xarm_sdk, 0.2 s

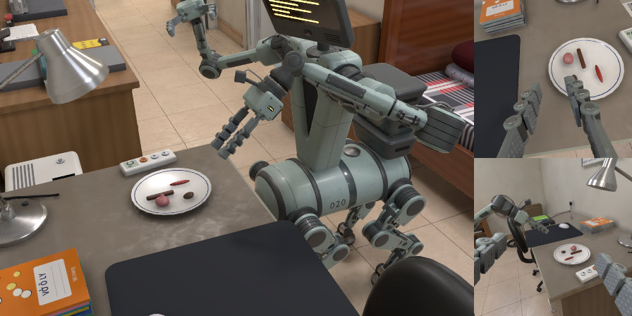R 441 -119 302, 31 95 -7, 89 -32 -33, 116. L 524 337 159, 74 0 -67, 0 -100 0, 35. Camera 852 1291 751, -30 -79 -53, -93 38 -4
right.set_servo_cartesian([441.0, -118.8, 301.6, -102.2, -70.4, -6.7])
right.set_gripper_position(850)
left.set_servo_cartesian([524.3, 336.7, 158.7, 179.9, -48.1, 0.1])
left.set_gripper_position(258)

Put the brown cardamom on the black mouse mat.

right.set_servo_cartesian([441.0, -118.9, 301.6, -102.0, -70.4, -6.7])
left.set_servo_cartesian([551.2, 313.6, 122.7, 179.8, -43.6, -1.4])
